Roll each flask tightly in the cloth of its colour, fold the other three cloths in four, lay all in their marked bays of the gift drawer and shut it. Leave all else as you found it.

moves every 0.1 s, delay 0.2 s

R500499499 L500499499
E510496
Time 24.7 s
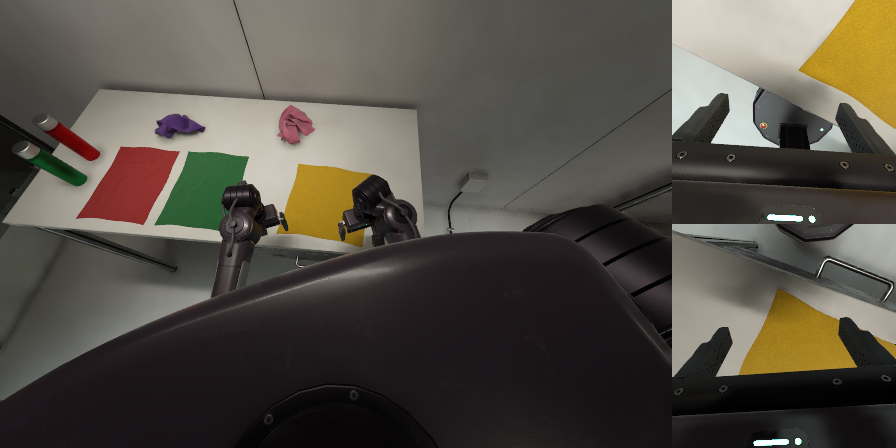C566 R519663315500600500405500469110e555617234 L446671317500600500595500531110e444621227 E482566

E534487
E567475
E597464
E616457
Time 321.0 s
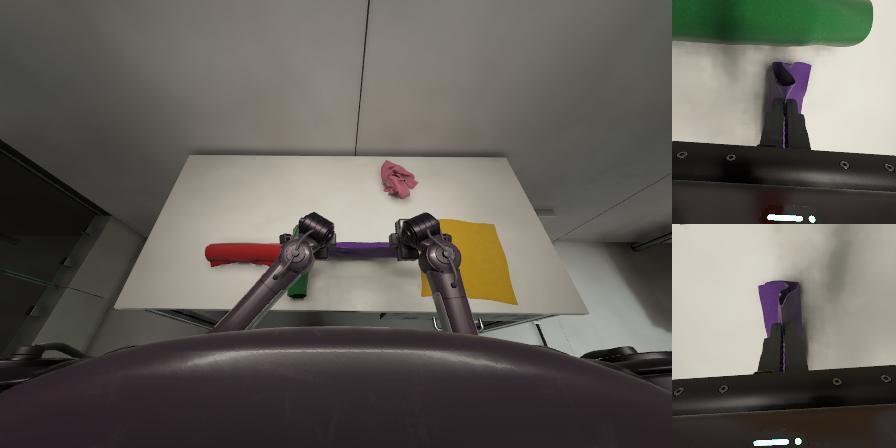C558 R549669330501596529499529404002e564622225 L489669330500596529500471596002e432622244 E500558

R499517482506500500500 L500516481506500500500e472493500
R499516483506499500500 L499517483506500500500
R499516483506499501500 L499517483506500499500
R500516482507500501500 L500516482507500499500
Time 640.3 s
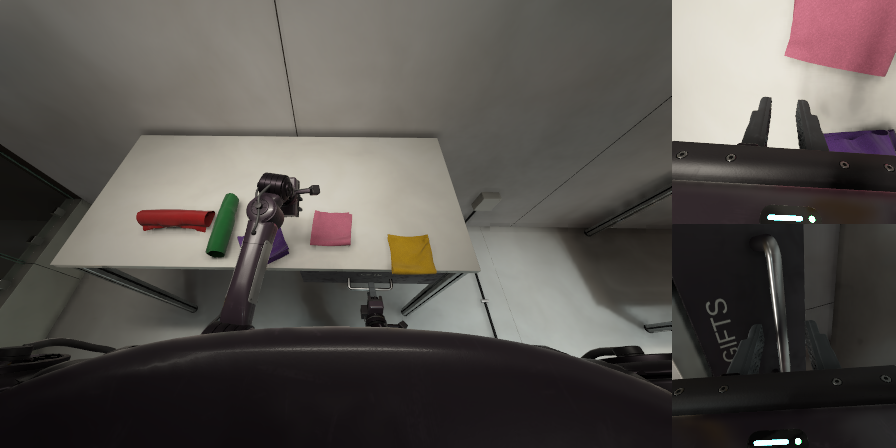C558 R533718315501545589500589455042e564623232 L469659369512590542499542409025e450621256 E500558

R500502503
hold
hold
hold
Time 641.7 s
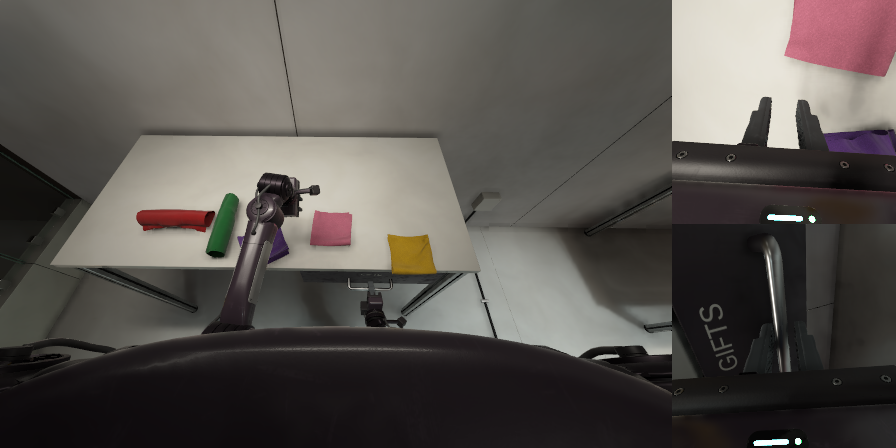C558 R533719317501545589500589455017e563623233 L469659369512590542499542409025e450621256 E500558

R500500499500500500495
hold
hold
R500500498500500500496
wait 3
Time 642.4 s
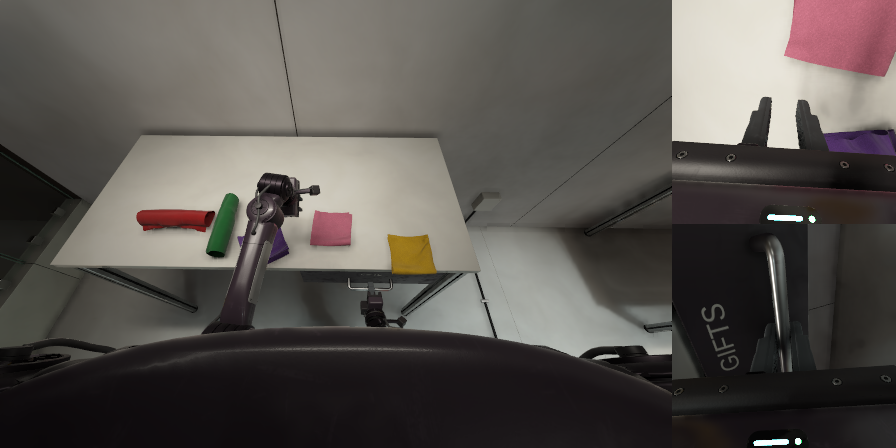C558 R533718317501545589500589455012e564623233 L469659369512590542499542409025e450621256 E500558

hold
B499500500
B497500500
B495500500
B494500500
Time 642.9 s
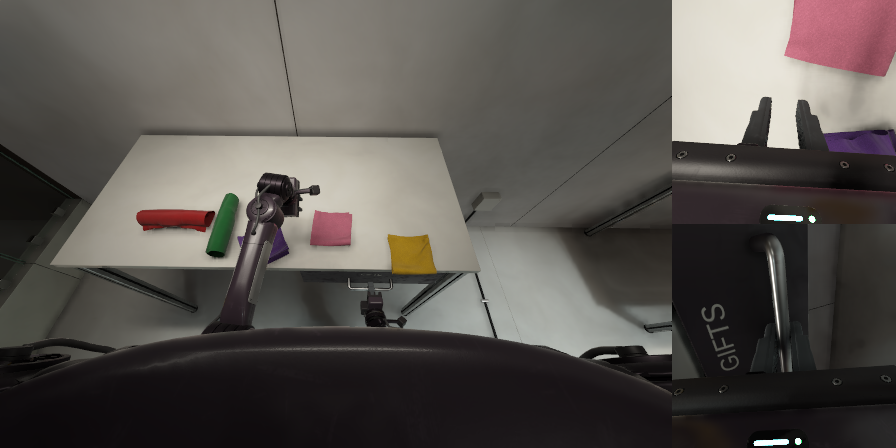C558 R533718317501545589499589455012e564623233 L469659368512590542499542409025e450621256 E500558

B493500500
B492500500
B491500500
B490500499
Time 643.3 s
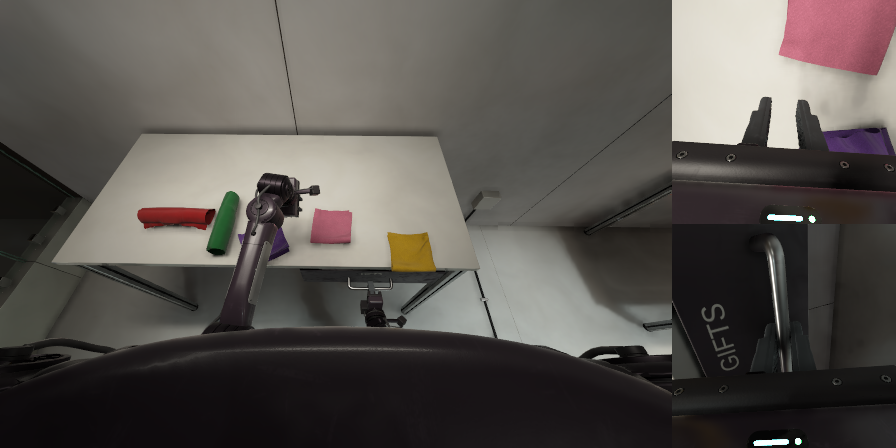C558 R533718318501545589499589455012e563623233 L469659368512590542499542409025e450621255 E500558

B490500499
B490500500
B490500500
B490500500
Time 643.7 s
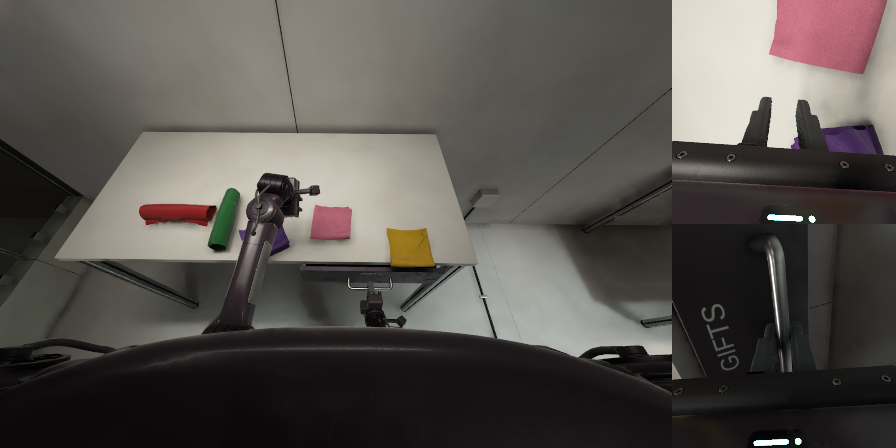C558 R533718318501545589500589455012e563623233 L469659368512590542499542409025e450621256 E500558

B491500500
B492500500
B493500500
B494500500
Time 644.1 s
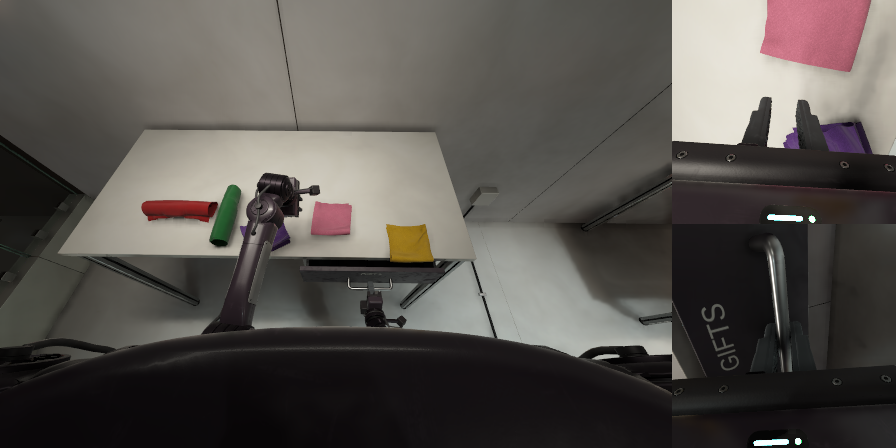C558 R533718318501545589500589455012e563623233 L469659368512590542499542409025e450621256 E500558

B495500500
B497500500
B498500500
hold
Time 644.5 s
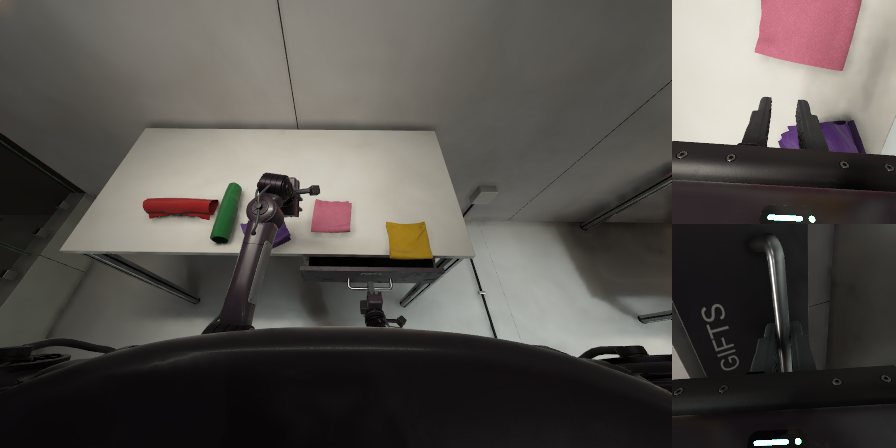C558 R533718318501545589500589455012e563623233 L469659369512590542499542409025e450621256 E500558

hold
B499500500
B497500500
B496500500
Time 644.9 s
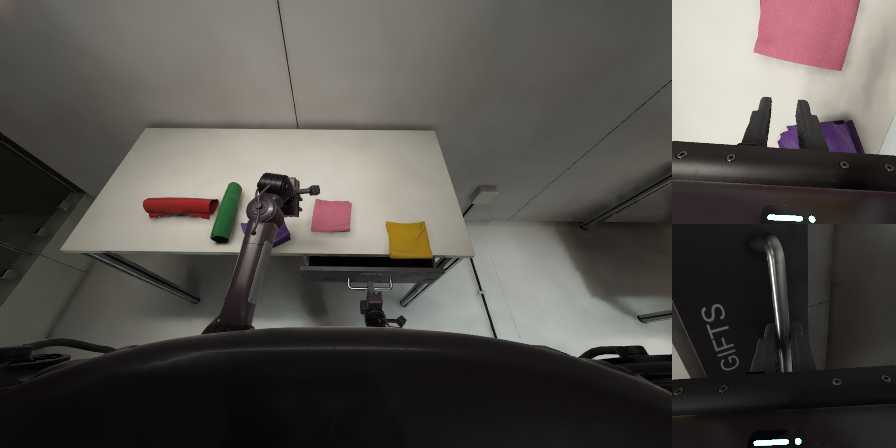C558 R533718318501545589500589455012e563623233 L469659368512590542499542409025e450621256 E500558

B495500500
B494500500
B493500500
B493500500
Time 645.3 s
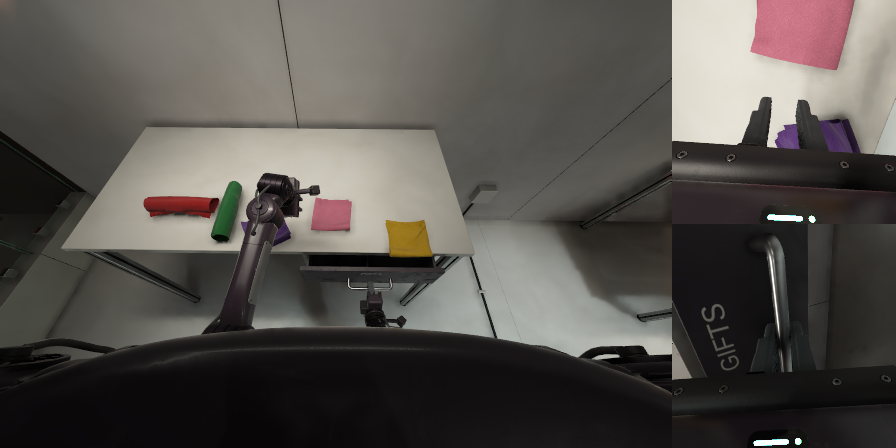C558 R533718318501545589499589455012e563623233 L469659368512590542499542409025e450621256 E500558

B492500499
B491500499
B490500500
B490500500
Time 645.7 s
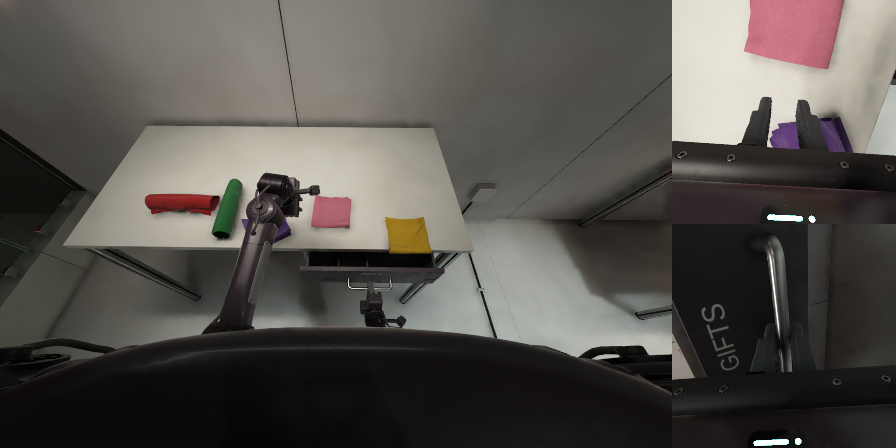C558 R532718318501545589500589455012e563623233 L469659368512590542499542409025e450621256 E500558

B489500500
B488500500
B487500500
B487500500
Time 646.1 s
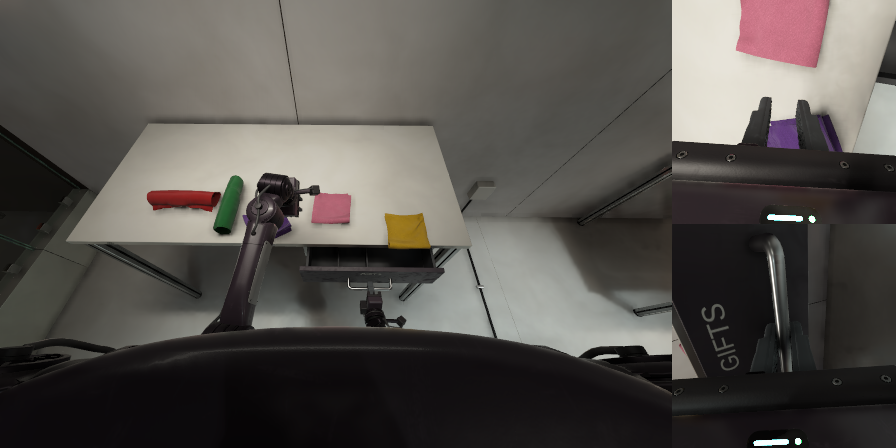C558 R532718318501545589500589455012e563623233 L469659368512590542499542409025e450621256 E500558

B486500500
B485500500
B485500499
B485500499
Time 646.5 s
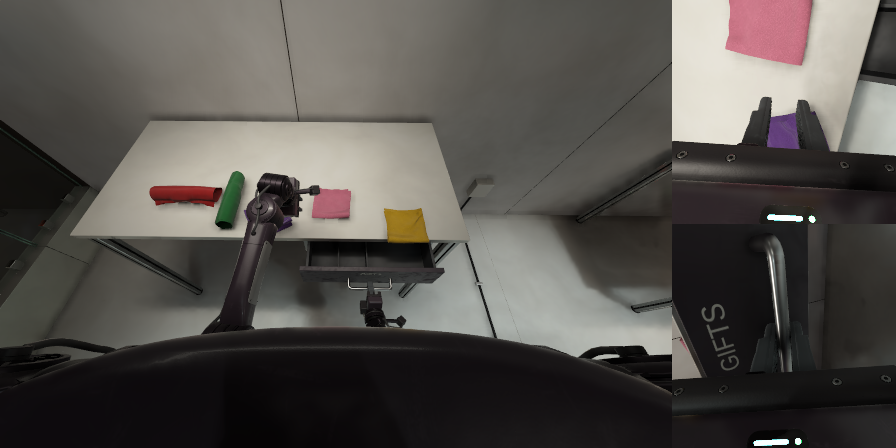C558 R532718318501545589500589455012e563623233 L469659368512590542499542409025e450621256 E500558

B485500500
B484500500
B484500500
B483500500
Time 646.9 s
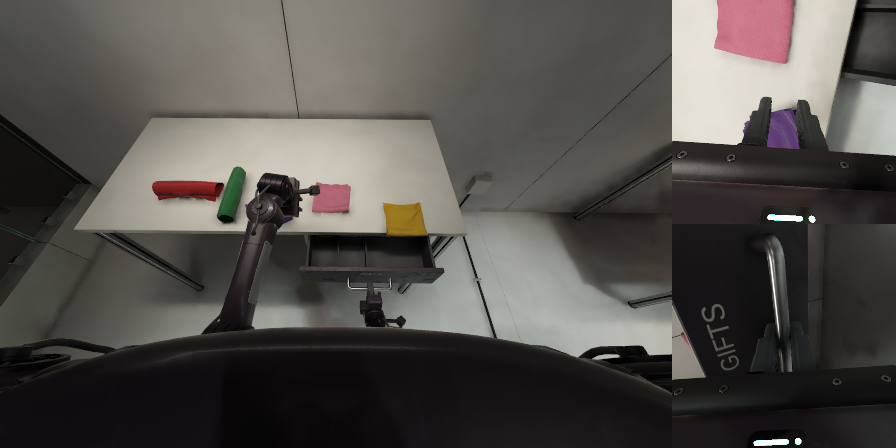C558 R532718318501545589500589455012e563623233 L469659368512590542499542409025e450621256 E500558

B483500500
B483500500
B483500499
B483500499
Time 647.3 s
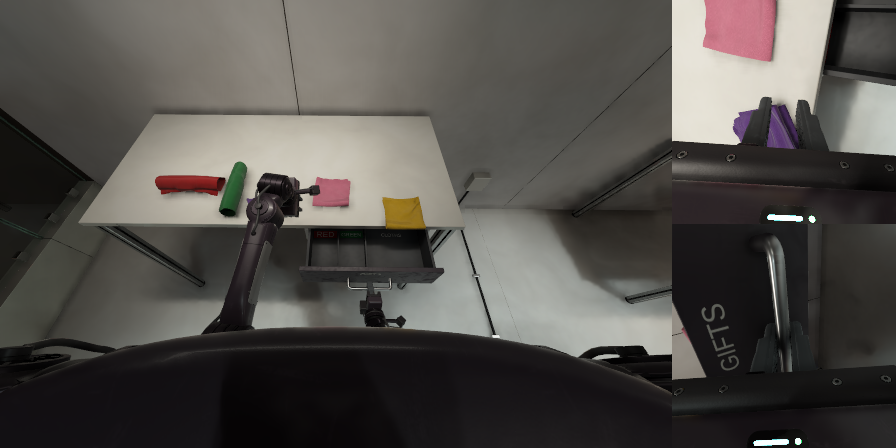C558 R532718318501545589500589455012e563623233 L470659368512590542499542409025e450621256 E500558

B484500500
B484500500
B483500500
B483500500
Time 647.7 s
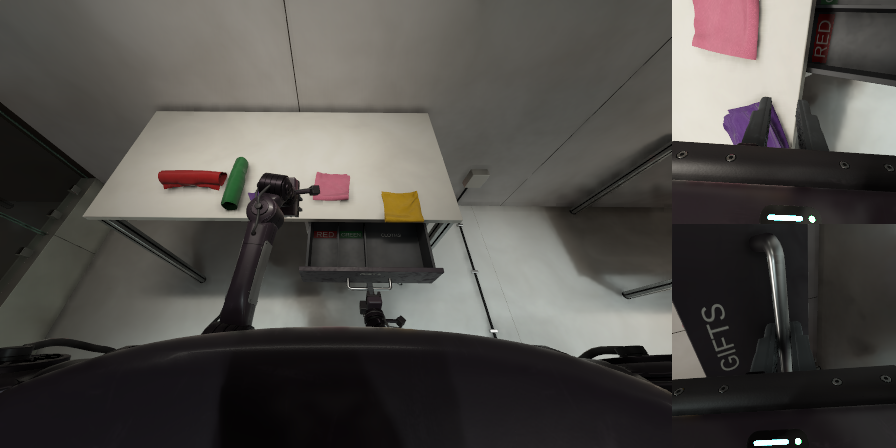C558 R532718318501545589500589455012e563623233 L470659368512590542499542409025e450621256 E500558

B484500500
B485500500
B485500499
B485500499
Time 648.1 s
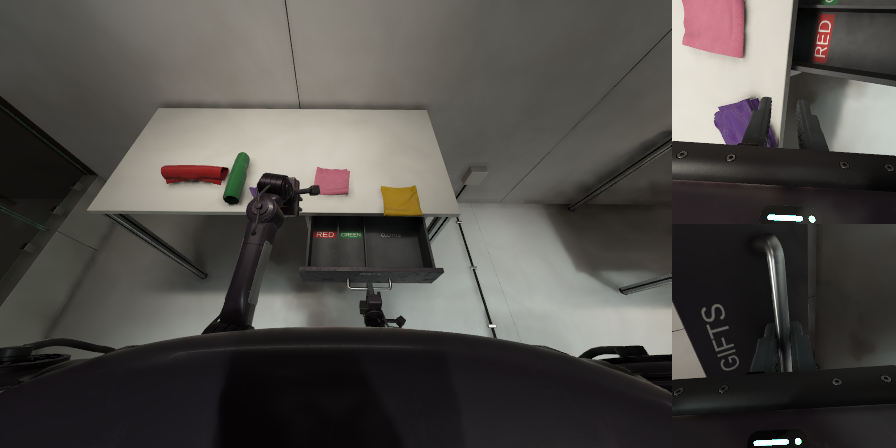C558 R532718318501545589500589455012e563623233 L470659368512590542499542409025e450621256 E500558

B485500500
B486500500
B487500500
B487500500
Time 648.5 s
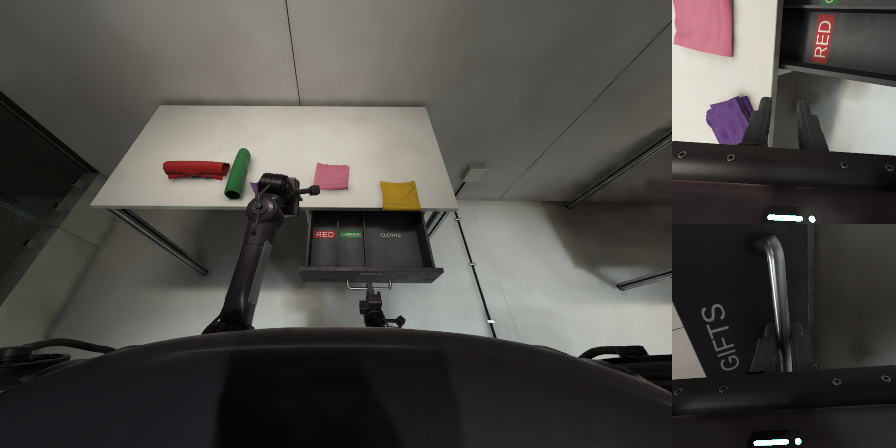C558 R532718318501545589500589455012e563623233 L470659368512590542499542409025e450621256 E500558

B488500500
B489500500
B489500500
B490500500
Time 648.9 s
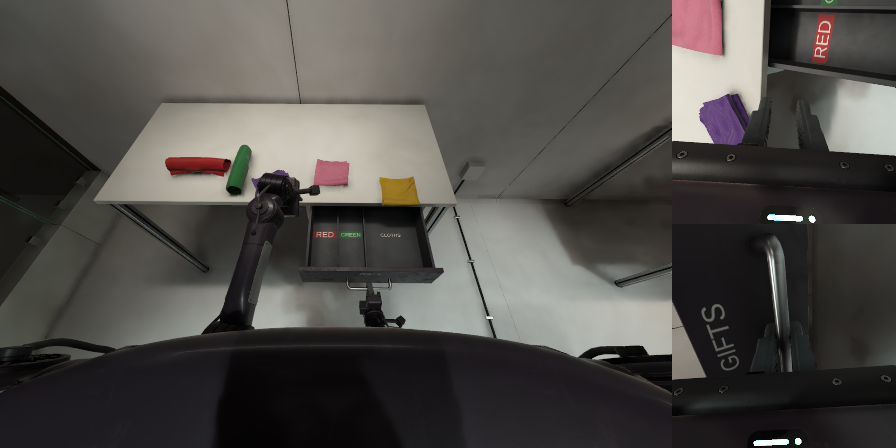C558 R532718318501545589500589455012e563623233 L470659368512590542499542409025e450621256 E500558

B491500499
B492500499
B493500500
B493500500
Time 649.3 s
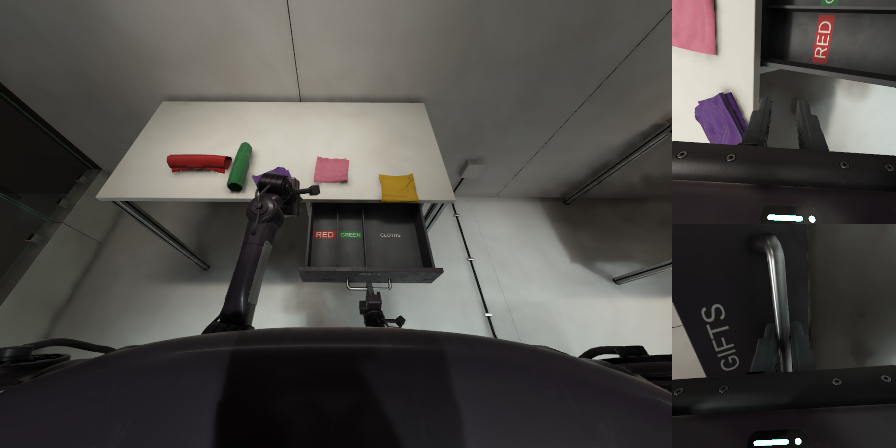C558 R532718318500545589500589455012e563623233 L470659368512590542499542409025e450621256 E500558

B494500500
B495500500
B496500500
hold
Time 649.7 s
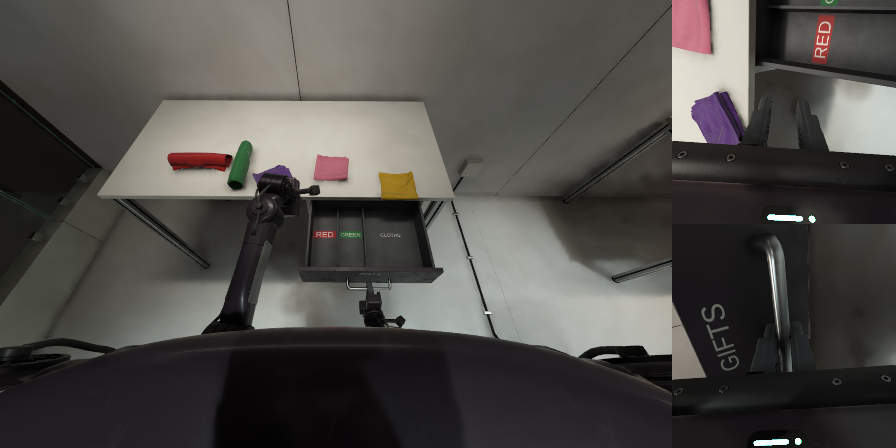C558 R532718318500545589500589455012e563623233 L470659368512590542499542409025e450621256 E500558

B499500500
hold
hold
R501499499500500500500
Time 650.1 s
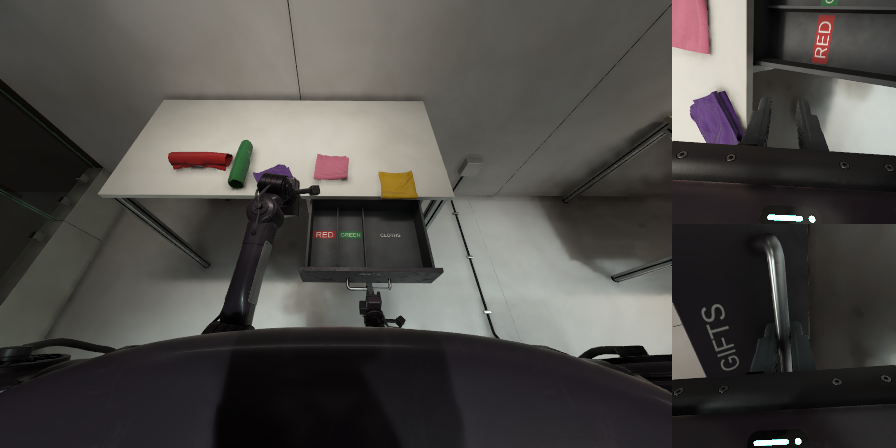C558 R532718318500545589500589455012e563623233 L470659368512590542499542409025e450621256 E500558

hold
hold
hold
hold
R500499499
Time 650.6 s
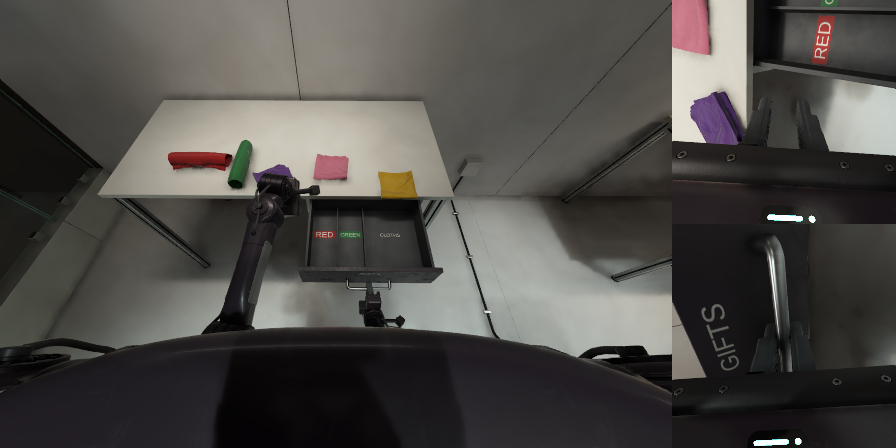C558 R531718318500545589500589455012e563623233 L469659369512590542499542409025e450621256 E500558

hold
hold
hold
R500499499500500500532
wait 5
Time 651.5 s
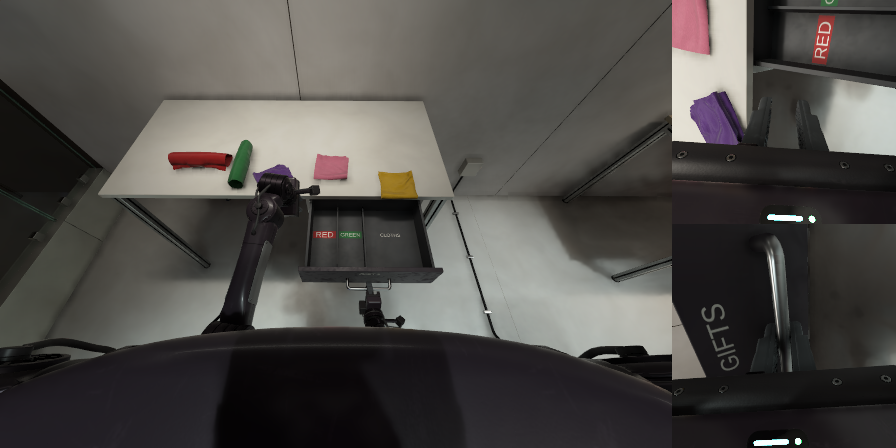C558 R531718318500545589500589455025e563623233 L469659369512590542499542409025e450621256 E500558

hold
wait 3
R500499496 L501499497501500500519
R500497492 L502499495502500500500
R501495485 L504500492503500500500
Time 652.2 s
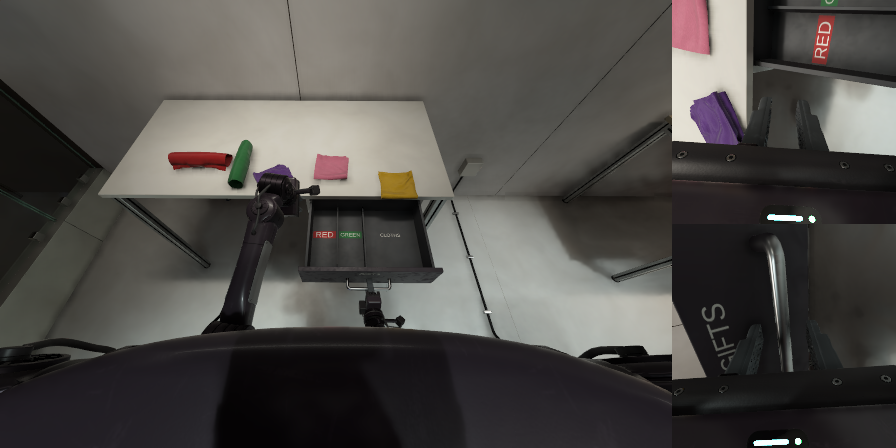C558 R531718318500545589500589455044e563623233 L469659369512590542499543410025e450621256 E500558

R501492480 L507499489505500500500
R500486479 L512500484508500500500
R500479481500500500500 L517500480510500500500
R503472488498500500500 L521502478510500500500
